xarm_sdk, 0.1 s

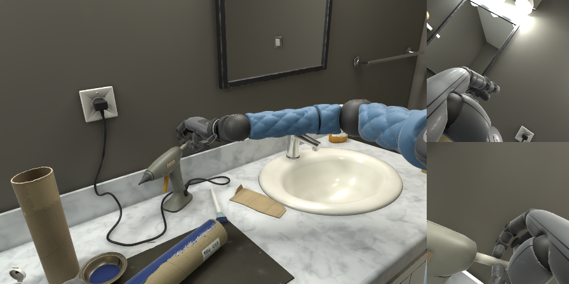R 604 -607 170, 51 -30 -81, 64 -50 59, 0, tips 17 34 108, 25 54 109, 6 45 65, -13 42 58. L 489 102 402, 8 -100 -3, -90 -6 -43, 96, tips 17 13 122, 29 -106 124, 6 -107 125, -18 -107 121. Camera 325 196 515, 22 -90 -37, -98 -21 -5
right.set_servo_cartesian([604.0, -606.8, 169.5, 143.8, -3.4, 54.7])
right.set_gripper_position(0)
right.move_thumb(16.7, 34.2, 108.1)
right.move_index(24.6, 54.5, 109.4)
right.move_middle(5.6, 44.7, 65.5)
right.move_ring(-13.4, 42.0, 58.1)
left.set_servo_cartesian([489.4, 101.7, 401.7, -94.4, -64.4, -171.4])
left.set_gripper_position(850)
left.move_thumb(16.8, 12.6, 122.0)
left.move_index(29.1, -105.9, 123.5)
left.move_middle(5.6, -106.9, 124.6)
left.move_ring(-18.0, -107.0, 121.0)

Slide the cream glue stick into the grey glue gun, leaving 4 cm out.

right.set_servo_cartesian([603.4, -606.5, 167.3, 145.5, -2.7, 54.1])
right.move_thumb(18.0, 38.7, 106.3)
right.move_index(24.6, 49.7, 106.8)
right.move_ring(-13.2, 41.2, 58.7)
left.set_servo_cartesian([489.4, 101.7, 401.7, -94.3, -64.4, -171.6])
